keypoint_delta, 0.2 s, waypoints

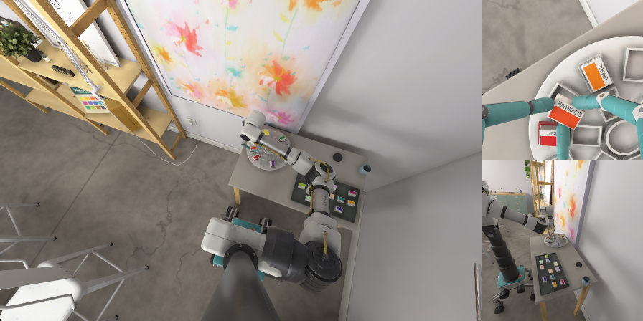R 66 1071 496, 0 100 0, 99 0 16, 25, tips 0 -18 199, 17 10 199, -17 10 199. Base. Camera 1129, 0 93 36, 100 0 0

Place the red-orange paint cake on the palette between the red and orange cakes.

R497503502514499504486499497t500507498i486494495m514495495 B500500500
